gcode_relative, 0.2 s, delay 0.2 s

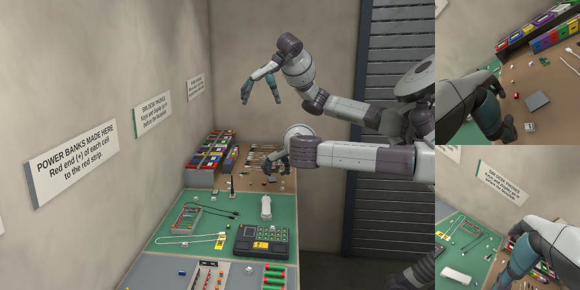R 723 -150 485, -1 0 -100, 100 0 -1, 119, tips 21 -14 152, 30 130 154, 6 130 154. L 665 -326 59, 3 2 -100, -96 -27 -4, 29, tips 24 -24 133, 25 -92 135, 9 -55 93. Base. Camera 599 1330 773, 20 -93 -31, -98 -20 -4

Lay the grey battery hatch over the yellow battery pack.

T2 G91 G1 X2.5 Y-16.2 Z-6.2 A0.0 B0.0 C0.0 S28.7
